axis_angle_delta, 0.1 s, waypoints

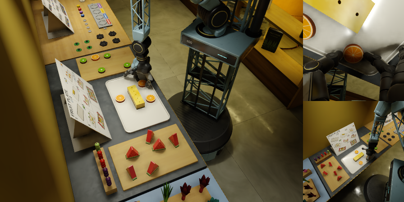R 394 -224 32, 0 -1 -100, -3 -100 1, 51, tips 0 -39 176, 30 114 166, 0 36 178, -30 113 166. Base. Camera 1249 510 1129, -52 -41 -75, -61 79 0

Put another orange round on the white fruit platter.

position: 0.0 -0.1 -0.1; rotation: -1.00 0.01 -0.02 0.1; gripper: 3.7; thumb: 0.0 0.0 0.0; index: 0.0 0.1 -0.1; middle: 0.0 -0.2 0.0; ring: 0.0 0.0 0.0
base: 0.1 0.0 0.0
